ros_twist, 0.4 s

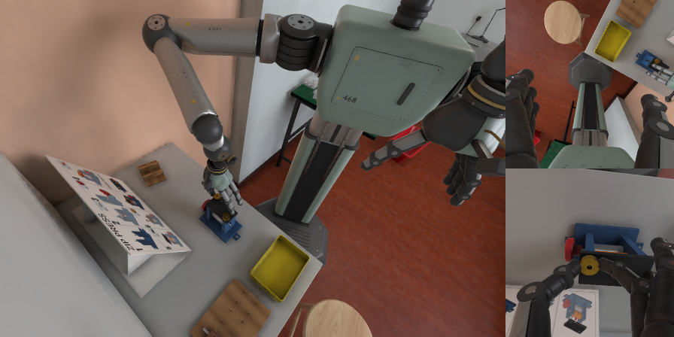R 315 -356 869, 0 1 -100, 25 97 1, 18, tips 0 -19 145, 23 79 145, 0 17 147, -23 77 145. L 409 39 1276, 0 0 -100, 0 -100 0, 126, tips 0 76 145, 23 -74 147, 0 -74 147, -23 -74 147. Base. Camera 746 -195 1560, -65 -9 -75, -28 95 13

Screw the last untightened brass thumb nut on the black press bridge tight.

right_twist: {linear: {x: -0.002, y: 0.000, z: -0.001}, angular: {x: 0.01, y: -0.02, z: 0.59}}
right_gripper: {position: 0.021}
right_thumb: {thumb_x: 0.000, thumb_y: -0.023, thumb_z: 0.006}
right_index: {index_x: 0.000, index_y: 0.000, index_z: 0.000}
right_middle: {middle_x: 0.000, middle_y: 0.033, middle_z: 0.010}
right_ring: {ring_x: 0.000, ring_y: 0.000, ring_z: 0.000}
left_twist: {linear: {x: 0.000, y: 0.000, z: 0.000}, angular: {x: 0.00, y: 0.00, z: 0.00}}
left_gripper: {position: 0.126}
left_thumb: {thumb_x: 0.000, thumb_y: 0.000, thumb_z: 0.000}
left_index: {index_x: 0.000, index_y: 0.000, index_z: 0.000}
left_middle: {middle_x: 0.000, middle_y: 0.000, middle_z: 0.000}
left_ring: {ring_x: 0.000, ring_y: 0.000, ring_z: 0.000}
cmd_vel: {linear: {x: 0.000, y: 0.000}, angular: {z: 0.000}}
